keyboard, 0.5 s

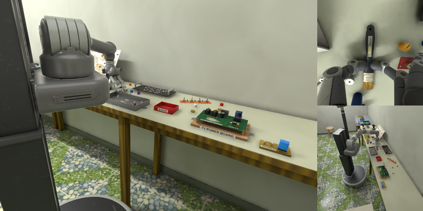R -320 367 1251, 5 100 -4, 75 -7 -65, 5, tips 0 -18 157, 30 121 160, 0 11 159, -30 124 158. Camera 1171, 2 36 93, 100 -5 0

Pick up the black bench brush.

> d4 r31 s4 x5 thumb 0 5 -1 index 0 -8 7 middle 0 -4 -2 ring 0 -11 8
